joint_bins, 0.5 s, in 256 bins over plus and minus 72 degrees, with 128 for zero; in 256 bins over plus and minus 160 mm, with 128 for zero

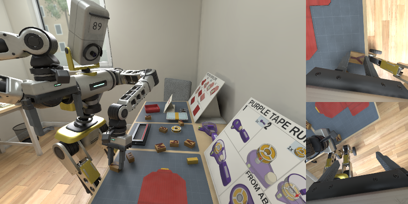R joints 13 117 17 128 -51 95 -139, 263 -310 261, 0 0 -100, 0 -100 0, 110. L joints 95 -13 -106 85 -85 58 6, 326 -192 26, 0 -26 -97, -100 1 0, 41. Torso joints 338. Base. Camera 658 -536 437, -39 86 -33, 91 40 -4

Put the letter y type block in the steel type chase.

128 128 128 128 128 128 128 255 134 143 141 141 141 141 88 70 128 128 128 128
